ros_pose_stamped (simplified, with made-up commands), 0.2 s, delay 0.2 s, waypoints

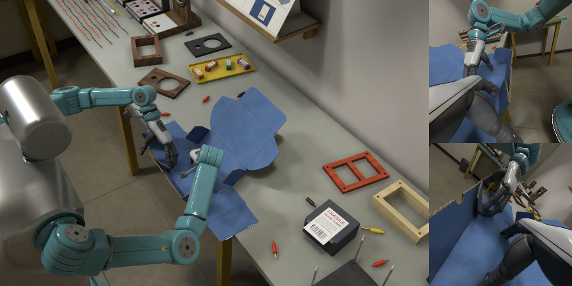R 593 -2 795, 2 3 -100, 29 96 4, 96, tips 15 -13 123, 22 106 124, 4 107 125. L 497 123 812, -41 -13 -90, -48 87 9, 96, tips 15 12 123, 21 -107 124, 4 -106 125. Base. Camera 96 -887 1969, 38 59 -71, 84 -54 -1
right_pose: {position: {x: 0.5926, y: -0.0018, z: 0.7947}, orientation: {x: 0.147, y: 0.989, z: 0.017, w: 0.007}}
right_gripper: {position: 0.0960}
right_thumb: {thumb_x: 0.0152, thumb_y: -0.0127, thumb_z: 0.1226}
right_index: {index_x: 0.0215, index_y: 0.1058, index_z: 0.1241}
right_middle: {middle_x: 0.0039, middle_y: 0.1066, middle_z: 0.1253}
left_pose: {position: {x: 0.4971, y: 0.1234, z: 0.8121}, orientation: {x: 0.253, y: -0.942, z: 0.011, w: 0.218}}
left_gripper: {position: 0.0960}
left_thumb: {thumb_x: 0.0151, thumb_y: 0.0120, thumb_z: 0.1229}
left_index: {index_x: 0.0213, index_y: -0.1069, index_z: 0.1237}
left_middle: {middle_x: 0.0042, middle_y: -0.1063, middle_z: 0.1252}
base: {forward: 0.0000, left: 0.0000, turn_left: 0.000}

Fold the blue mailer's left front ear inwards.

right_pose: {position: {x: 0.5925, y: -0.0026, z: 0.7817}, orientation: {x: 0.152, y: 0.988, z: 0.014, w: 0.003}}
right_gripper: {position: 0.0897}
right_thumb: {thumb_x: 0.0142, thumb_y: -0.0063, thumb_z: 0.1235}
right_index: {index_x: 0.0216, index_y: 0.1058, index_z: 0.1242}
right_middle: {middle_x: 0.0042, middle_y: 0.1066, middle_z: 0.1270}
left_pose: {position: {x: 0.4996, y: 0.1242, z: 0.8097}, orientation: {x: 0.259, y: -0.941, z: 0.015, w: 0.218}}
left_gripper: {position: 0.0958}
left_thumb: {thumb_x: 0.0154, thumb_y: 0.0114, thumb_z: 0.1232}
left_index: {index_x: 0.0213, index_y: -0.1059, index_z: 0.1237}
left_middle: {middle_x: 0.0048, middle_y: -0.1073, middle_z: 0.1246}
base: {forward: -0.0001, left: 0.0003, turn_left: -0.001}
